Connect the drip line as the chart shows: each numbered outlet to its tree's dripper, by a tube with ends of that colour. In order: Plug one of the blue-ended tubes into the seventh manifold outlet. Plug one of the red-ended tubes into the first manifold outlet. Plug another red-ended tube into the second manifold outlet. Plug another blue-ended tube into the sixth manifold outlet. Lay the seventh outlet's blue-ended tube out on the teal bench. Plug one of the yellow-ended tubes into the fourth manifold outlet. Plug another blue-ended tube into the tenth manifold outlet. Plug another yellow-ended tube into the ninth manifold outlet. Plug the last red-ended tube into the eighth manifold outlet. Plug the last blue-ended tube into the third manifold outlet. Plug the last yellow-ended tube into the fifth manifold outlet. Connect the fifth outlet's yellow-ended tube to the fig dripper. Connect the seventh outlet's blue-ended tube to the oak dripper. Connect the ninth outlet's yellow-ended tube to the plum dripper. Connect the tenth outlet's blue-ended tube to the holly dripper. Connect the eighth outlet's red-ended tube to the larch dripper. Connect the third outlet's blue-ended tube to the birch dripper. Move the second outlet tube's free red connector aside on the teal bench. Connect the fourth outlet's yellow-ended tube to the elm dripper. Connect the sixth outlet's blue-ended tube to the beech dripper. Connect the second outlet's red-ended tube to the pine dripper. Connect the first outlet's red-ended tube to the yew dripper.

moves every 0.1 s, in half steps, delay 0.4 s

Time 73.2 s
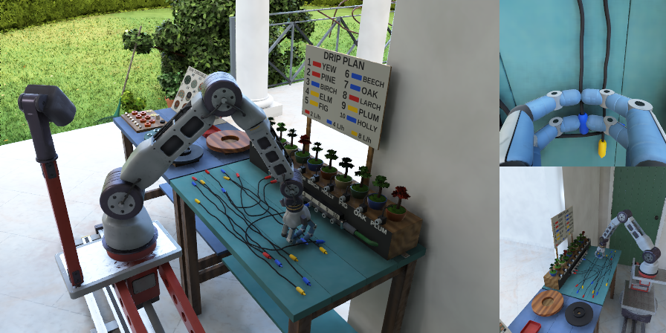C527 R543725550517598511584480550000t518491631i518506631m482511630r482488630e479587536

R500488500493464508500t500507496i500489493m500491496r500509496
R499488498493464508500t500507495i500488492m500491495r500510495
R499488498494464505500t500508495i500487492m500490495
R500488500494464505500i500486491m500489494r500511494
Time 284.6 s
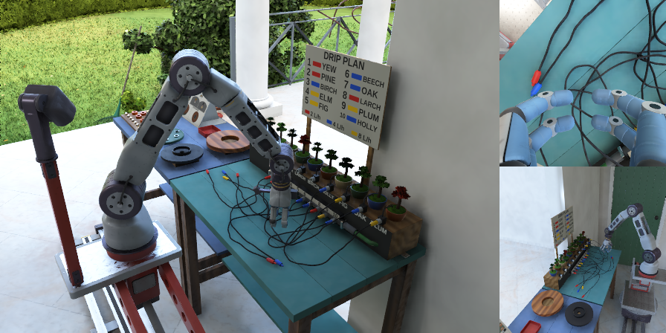C527 R524702542503599513521487597021t518481630i518519630m482518630r482481631e458570529

R464546457505534496500
R467542462503530498500
R477530475502522499500
R485518483502514499500
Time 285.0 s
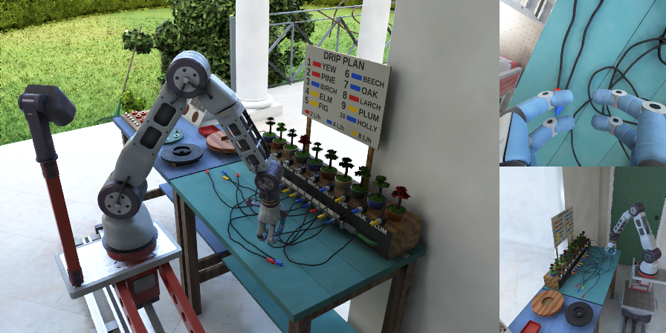C527 R516710532508598516546482587021t518481630i518519630m482518630r482481631e458570524

R494510492502508499500
R498504497
hold
hold
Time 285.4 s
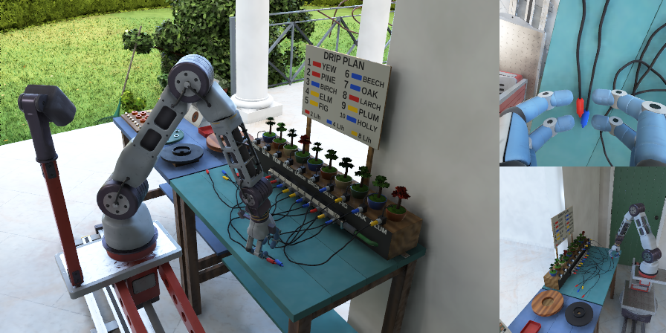C527 R511718525513598516562479576021t518481630i518519630m482518630r482481631e461571519

R501510502
R504522505
R505534506
R508538507
R506536505498500501500
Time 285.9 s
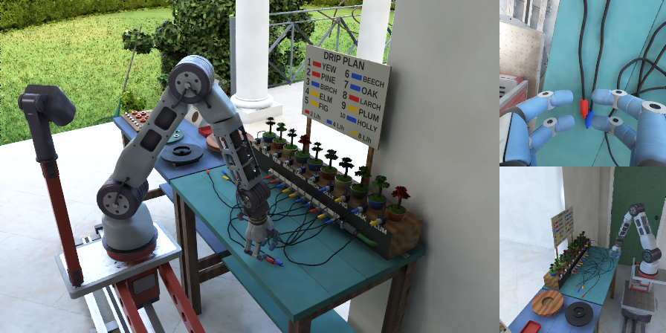C527 R510718524514598516564479574021t518481630i518519630m482518630r482481631e461572518

R504528505
R502514503
hold
R501506502
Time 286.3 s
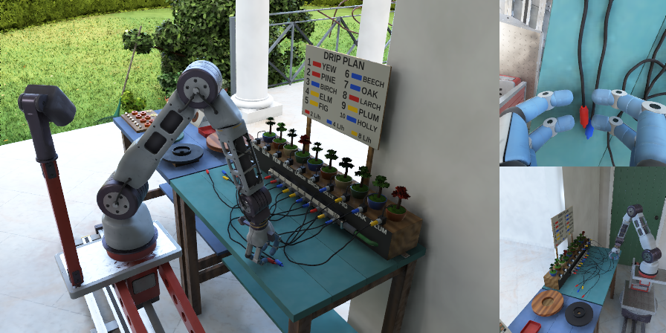C527 R511725525513598516564479574021t518481630i518519630m482518630r482481631e467576519

Rt500499502
hold
Rt500498503m500501500r500498502
hold
